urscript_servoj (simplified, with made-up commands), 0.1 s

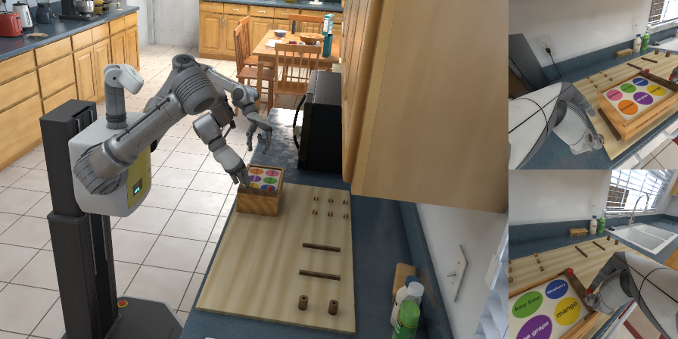R joints 134 26 -102 112 -90 82 -8, 482 54 135, 38 25 -89, 57 -82 1, 0, tips 17 40 134, 17 63 135, 7 48 68, -11 47 60. L joints 55 111 -59 119 -57 38 -168, 479 327 139, -7 -41 -91, -99 17 0, 24, tips 14 -23 134, 16 -79 136, 7 -47 80, -11 -43 72. Torso joints 646. Base. Camera 706 -1369 907, -12 89 -45, 98 16 6
right: servoj([2.3450, 0.4515, -1.7825, 1.9501, -1.5629, 1.4293, -0.1425])
right: rq_move(255)
right: set_thumb([0.017, 0.040, 0.134])
right: set_index([0.017, 0.063, 0.135])
right: set_middle([0.007, 0.048, 0.068])
right: set_ring([-0.011, 0.047, 0.060])
left: servoj([0.9667, 1.9452, -1.0237, 2.0732, -0.9924, 0.6589, -2.9276])
left: rq_move(196)
left: set_thumb([0.014, -0.023, 0.134])
left: set_index([0.016, -0.079, 0.136])
left: set_middle([0.007, -0.047, 0.080])
left: set_ring([-0.011, -0.043, 0.072])
set_torso([0.646])
set_base([0.000, 0.000, 0.0000])

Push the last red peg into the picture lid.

right: servoj([2.3296, 0.4311, -1.7924, 1.9599, -1.5897, 1.4184, -0.1134])
right: set_thumb([0.023, 0.076, 0.114])
right: set_index([0.025, 0.024, 0.114])
left: servoj([0.9672, 1.9445, -1.0231, 2.0723, -0.9926, 0.6602, -2.9269])
left: set_index([0.016, -0.079, 0.135])
left: set_middle([0.006, -0.047, 0.080])
set_base([0.000, 0.000, 0.0002])
